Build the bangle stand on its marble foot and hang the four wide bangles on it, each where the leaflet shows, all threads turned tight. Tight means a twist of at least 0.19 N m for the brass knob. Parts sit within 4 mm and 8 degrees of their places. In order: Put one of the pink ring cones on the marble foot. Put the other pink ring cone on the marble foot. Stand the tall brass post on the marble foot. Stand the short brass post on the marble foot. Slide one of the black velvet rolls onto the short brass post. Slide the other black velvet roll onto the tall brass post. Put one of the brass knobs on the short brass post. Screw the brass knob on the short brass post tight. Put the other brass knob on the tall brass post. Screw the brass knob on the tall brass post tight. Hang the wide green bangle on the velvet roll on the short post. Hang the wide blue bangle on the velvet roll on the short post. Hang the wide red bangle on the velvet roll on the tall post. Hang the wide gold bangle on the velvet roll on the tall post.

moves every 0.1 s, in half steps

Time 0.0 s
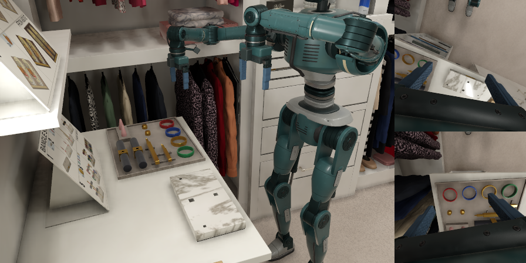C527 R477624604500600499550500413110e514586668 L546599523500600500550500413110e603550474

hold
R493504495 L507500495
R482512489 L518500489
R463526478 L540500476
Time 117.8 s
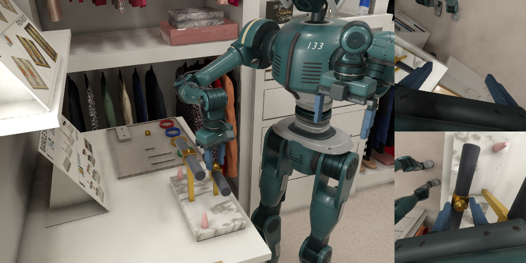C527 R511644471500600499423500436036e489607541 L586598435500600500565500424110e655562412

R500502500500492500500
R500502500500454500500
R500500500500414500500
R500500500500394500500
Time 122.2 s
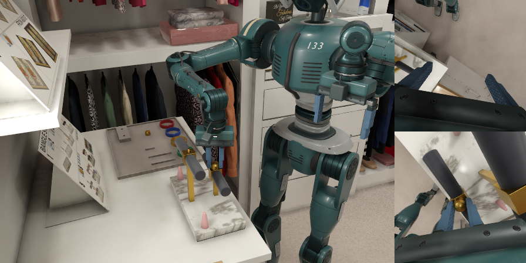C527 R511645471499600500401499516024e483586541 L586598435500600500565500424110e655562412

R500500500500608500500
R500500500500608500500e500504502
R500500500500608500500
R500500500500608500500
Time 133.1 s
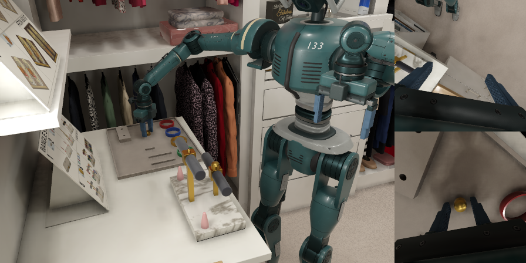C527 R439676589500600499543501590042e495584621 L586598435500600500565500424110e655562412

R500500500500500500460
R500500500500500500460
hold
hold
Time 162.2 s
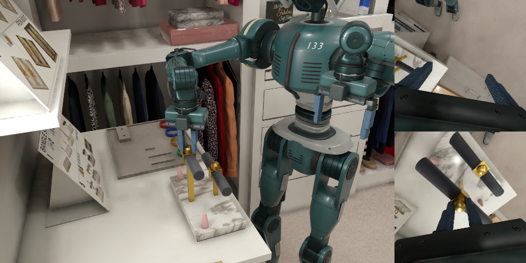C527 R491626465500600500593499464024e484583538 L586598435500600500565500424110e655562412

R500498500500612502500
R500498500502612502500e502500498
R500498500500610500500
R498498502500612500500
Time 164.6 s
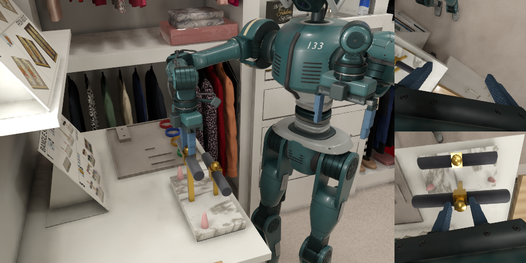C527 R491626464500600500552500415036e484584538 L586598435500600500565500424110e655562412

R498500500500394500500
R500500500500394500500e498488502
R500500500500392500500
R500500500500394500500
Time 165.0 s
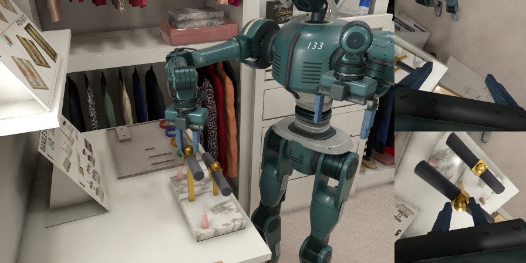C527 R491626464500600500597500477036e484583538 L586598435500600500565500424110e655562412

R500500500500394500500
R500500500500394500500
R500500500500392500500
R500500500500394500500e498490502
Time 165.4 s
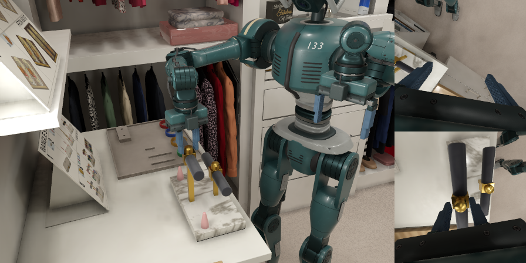C527 R491626464500600500585500552036e484582538 L586598435500600500565500424110e655562412

R500500500500394500500
R500500500500396500500
R500500500500394500500
R500500500500392500500
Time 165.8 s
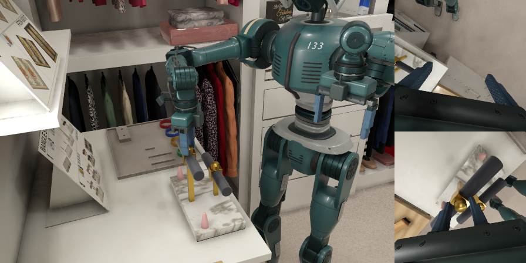C527 R491626464500600500524500597036e484581538 L586598435500600500565500424110e655562412

R500500500500392500500e498490502
R500500500500394500500
R500498500500394498500
R500500500500402498500
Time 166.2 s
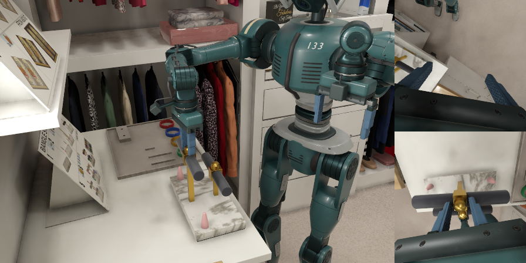C527 R491626464500600500447500585036e483580538 L586598435500600500565500424110e655562412

R500502500500438500500
hold
R500502500500496500500
R500500500
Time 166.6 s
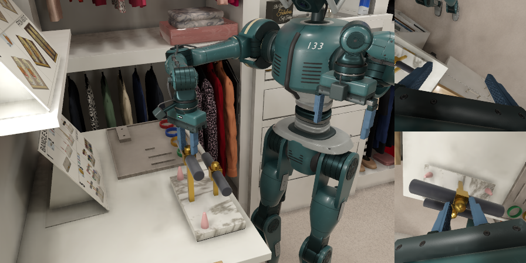C527 R491626464500600500426500567036e483580538 L586598435500600500565500424110e655562412

R500500500500500500464
hold
hold
hold
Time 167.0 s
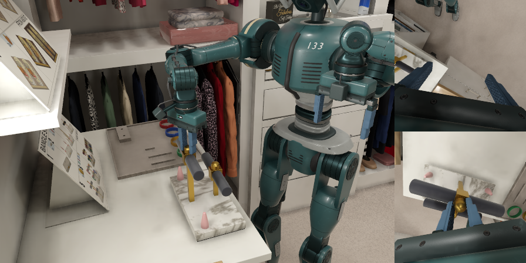C527 R491626464500600500426500567024e483580538 L586598435500600500565500424110e655562412

hold
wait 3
R500500500500540500500
R500500500500578500500
R500500500500594500500e500498502
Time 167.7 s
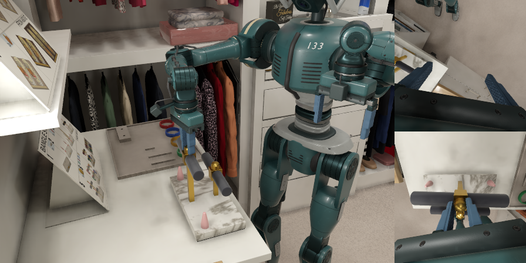C527 R491626464500600500455500589024e483581538 L586598435500600500565500424110e655562412

R500500500500594500500
R500500500500596500500
R500500500500596500500
R500500500500594502500
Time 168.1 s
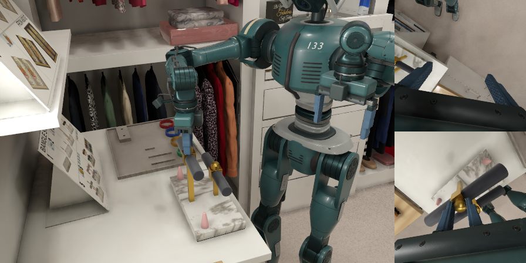C527 R491626464500600500523500597024e484581538 L586598435500600500565500424110e655562412

R500500500500596502500e500498500
R500500500500596500500
R498500500500596500500
R500500500500596500500
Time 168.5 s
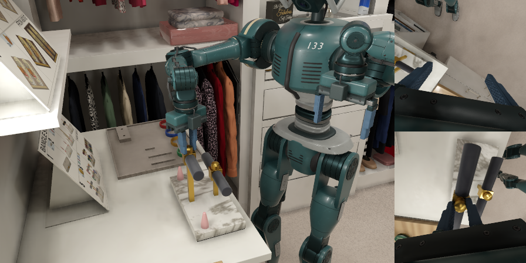C527 R491626464500600500581500559024e484582538 L586598435500600500565500424110e655562412

R500500500500592500500
R500500500500570500500
R500500500500546500500
R500500500500534500500e500494500
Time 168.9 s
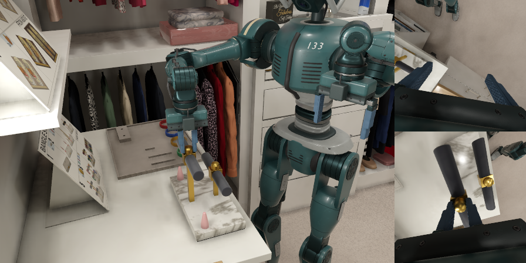C527 R491626464501600500599500516024e484583538 L586598435500600500565500424110e655562412

R500500500500532500500
R500500500500532500500
R500500500500534500500
R500498500500532500500
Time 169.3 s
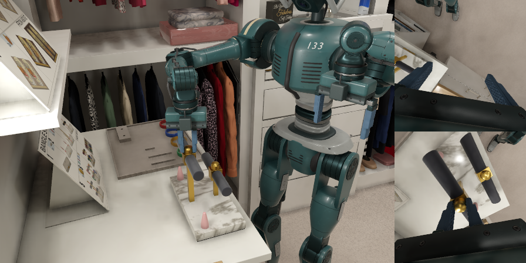C527 R491626464501600500600499492024e484583538 L586598435500600500565500424110e655562412

R500498500500532502500
R500498500500532502500
R498498500500532500500
R498498500500532500500
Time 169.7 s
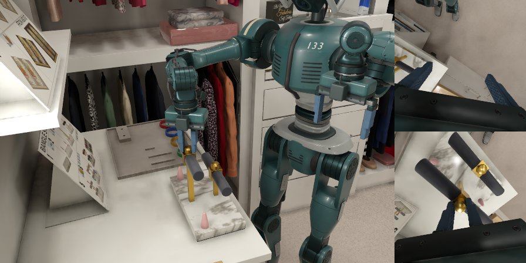C527 R491626464501600500595499469024e484583538 L586598435500600500565500424110e655562412

R500498500500532500500
R500498500500532502500
R500498500500532502500
R500498500500532500500
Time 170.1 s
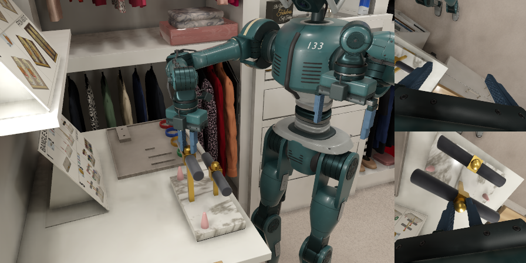C527 R491626464500600500585499447024e484584538 L586598435500600500565500424110e655562412

R500498500500532500500
R500498500500532500500e500494500
R500498500500530500500
R500498500500524500500
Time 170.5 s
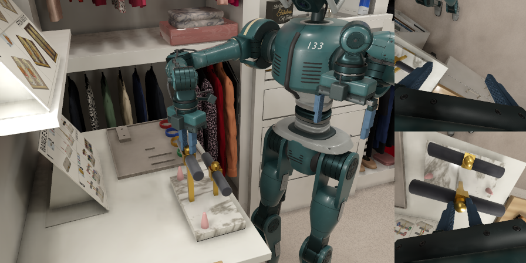C527 R491626464501600500571499430024e484584538 L586598435500600500565500424110e655562412

R500498500500516500500
R500498500500512500500
R500498500500512500500
R500498500500512500500
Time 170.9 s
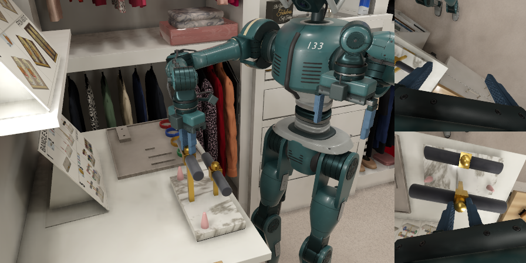C527 R491626464501600500564499423024e484584538 L586598435500600500565500424110e655562412

R500498500500512500500
R500500500500500500500
hold
hold
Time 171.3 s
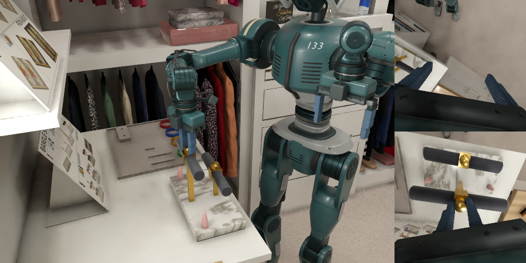C527 R491626464501600500563499423024e484584538 L586598435500600500565500424110e655562412

hold
hold
R500496500500514500500
R500494500500528500500
R500494500500522500500
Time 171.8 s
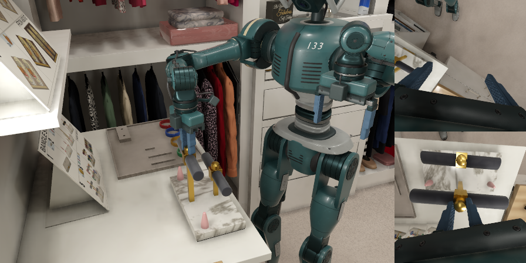C527 R491626464501600500554499416024e484584538 L586598435500600500565500424110e655562412

hold
hold
R500496500500514500500
R500496500500522500500
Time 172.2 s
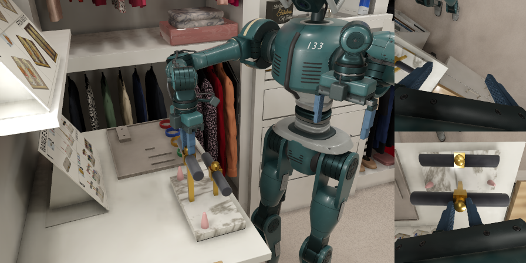C527 R491626464501600500548499413024e484585538 L586598435500600500565500424110e655562412

R500496500500518500500
hold
hold
R500496500500490500500
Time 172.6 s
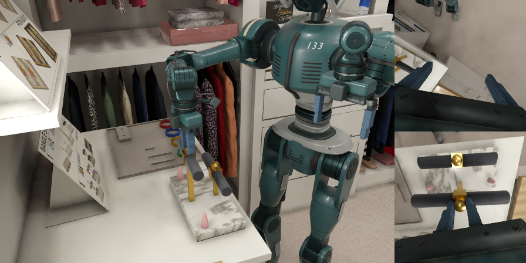C527 R491626464501600500545499411024e484585538 L586598435500600500565500424110e655562412

R500496500500480500513
R500496500500482500500
hold
hold
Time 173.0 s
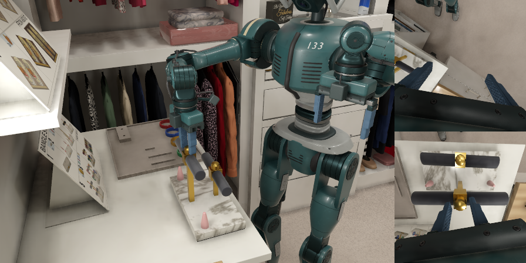C527 R491625464501600500554499416037e484584538 L586598435500600500565500424110e655562412

hold
hold
R502494502
R500484502
R499472506
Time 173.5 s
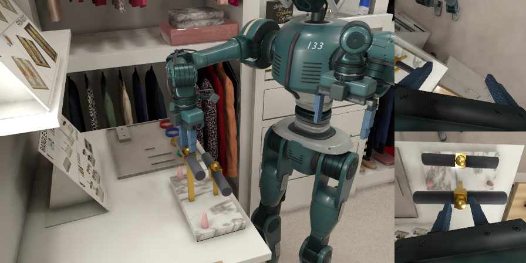C527 R491623465501600500553499416037e484584538 L586598435500600500565500424110e655562412

R499462514502502498540e494476509
R498454535502502491540e487462527
R496456554505504485540e480454544
R493470574509504480540e477466563
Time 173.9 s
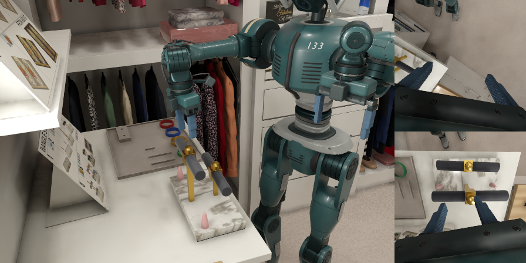C527 R491614473508600502552498414061e481577543 L586598435500600500565500424110e655562412

R492490591510506476500e477484575
R492514599511506474500e479498585
R492532599511506472500e485514586
R492546601513506471500e491528583
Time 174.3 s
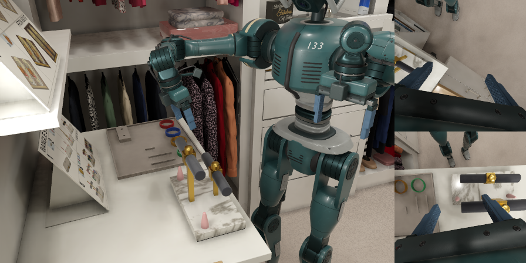C527 R489618494527596509547495412087e477576561 L586598435500600500565500424110e655562412

R492552599513506471500
R492556601515506471500
R492556599515506471500
R491558597515506473500
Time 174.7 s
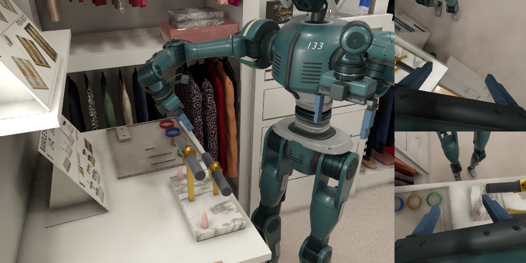C527 R487630515548586517542494409087e477583577 L586598435500600500565500424110e655562412

R493558593513506473500
R494562587513506473500
R492570581515504473500
R493578574515504473500
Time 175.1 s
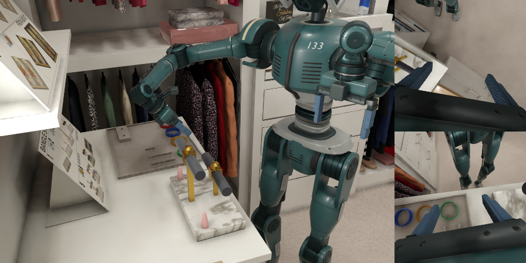C527 R485644533565573523537496407087e479589588 L586598435500600500565500424110e655562412

R495580564514504475500
R496572556512504479500e505526495
R496560543511502482500
R497542529508502488500
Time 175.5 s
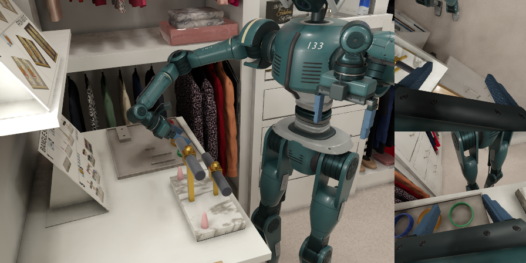C527 R484658544576560526534498406087e481596587 L586598435500600500565500424110e655562412

R499528518505500493500
R499512508502500498500
hold
hold
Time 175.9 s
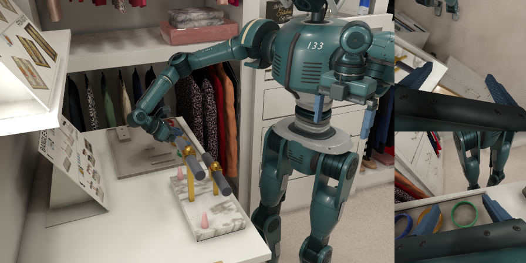C527 R484661546577558527534499406087e481598586 L586598435500600500565500424110e655562412

R500508500
R500520500
R500534500
R498542498
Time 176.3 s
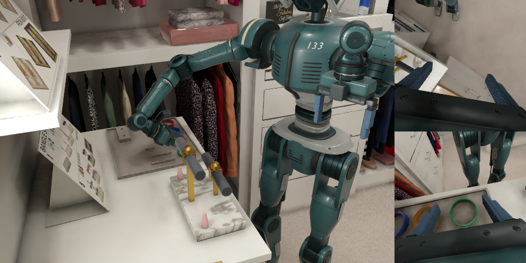C527 R484666546577558527534499406087e482600585 L586598435500600500565500424110e655562412

R500544498
R500542500
R500530500
R500518500
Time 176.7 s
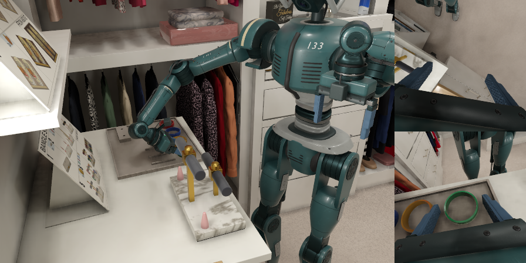C527 R484673546577558527534499406087e483604581 L586598435500600500565500424110e655562412

R500508500
hold
hold
R500500500502500500460
R500500500502502500460
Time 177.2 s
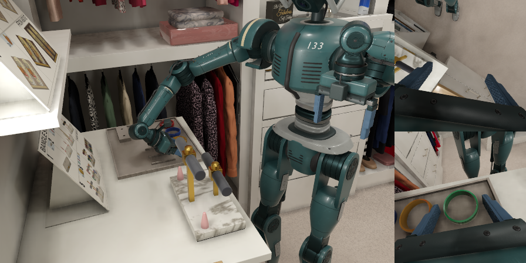C527 R484674546577558527534499406087e483605580 L586598435500600500565500424110e655562412

R500500500500500500460
R500500500500500500460
R500500500500500500460
R500500500500500500490
R500500500500500500490
R500500500500500500490
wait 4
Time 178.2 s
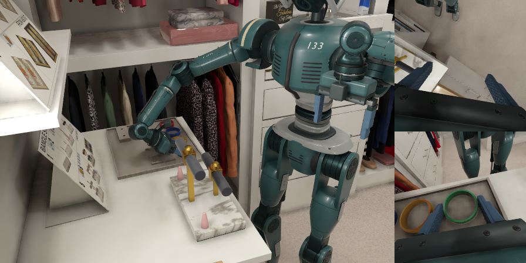C527 R484674546577558527534499406069e483605580 L586598435500600500565500424110e655562412

R500490500
R500476500
R500454500
R502440498
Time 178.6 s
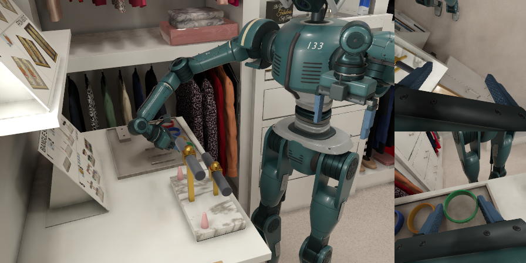C527 R484667546577558527534499406069e482602583 L586598435500600500565500424110e655562412

R506436491494500501500e493464526
R515440481488498502500
R530450464480494504500
R541460448470492505500
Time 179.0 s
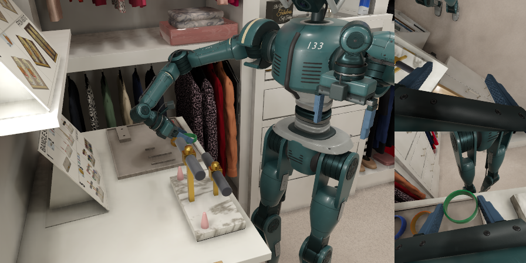C527 R489656540575563523537490408069e481596589 L586598435500600500565500424110e655562412

R548466438467492508500
R551468436465490508500
R553470435463490511500
R553470435463488511500
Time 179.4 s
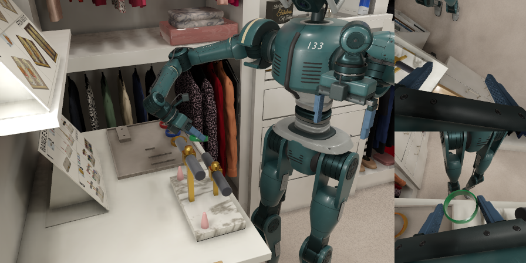C527 R500649527568573511545470416069e481594591 L586598435500600500565500424110e655562412

R551468436466488512500
R551468434466488514500e494490489
R551468434466486514500
R551468434466486516500
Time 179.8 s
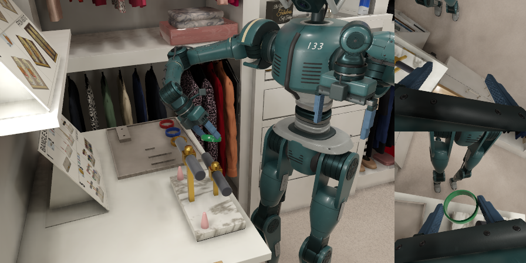C527 R511642513559580498557456431069e480592589 L586598435500600500565500424110e655562412

R549468436468486516500
R551468436469484518500
R551468434469484518500
R551468434471484520500
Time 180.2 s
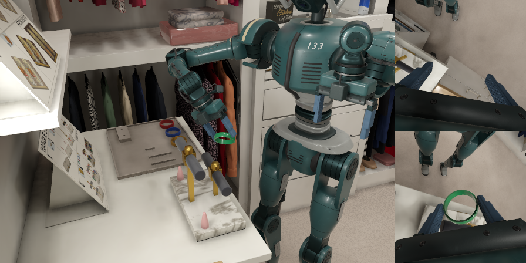C527 R522636499549586485571451449069e479593581 L586598435500600500565500424110e655562412

R549468434471484522500
R551466434471482522500e494488436
R551466436474482523500
R549466436474482523500
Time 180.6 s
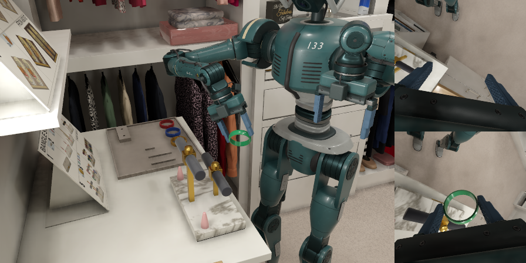C527 R533628485537589474584456469069e478590567 L586598435500600500565500424110e655562412

R549466436476484525500
R549466436476484525500
R551466436476482527500
R547468436478482526500
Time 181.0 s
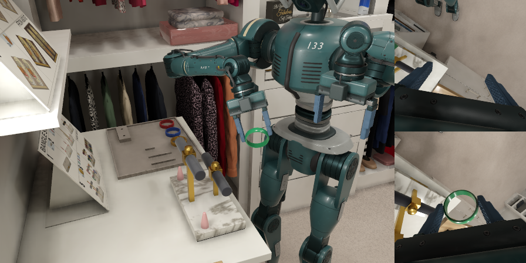C527 R544621472524589462594469487069e480587549 L586598435500600500565500424110e655562412

R535478439481482528500
R519492439481482530500
R492516445481484530500e516486465
R471538451481484530500
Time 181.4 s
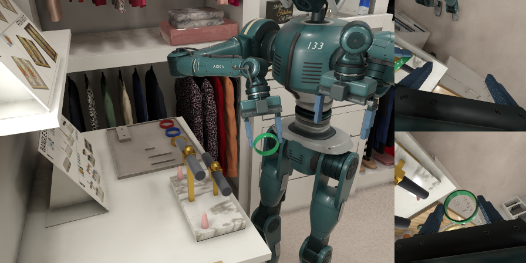C527 R546622459510587452599490502069e485582536 L586598435500600500565500424110e655562412

R457552453483482532500
R451558454485484531500
R449560454486484533500
R449560454488484533500
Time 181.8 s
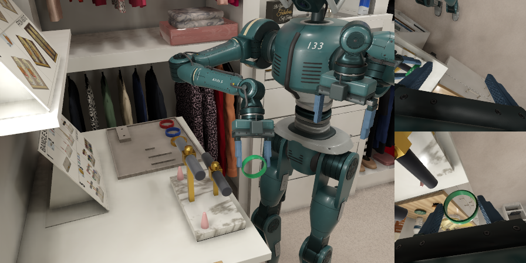C527 R535634449496582443598515514069e486586535 L586598435500600500565500424110e655562412

R449560454488486535500
R449558456490486534500e512516486
R450558458492486534500e511512484
R453552464492488532500
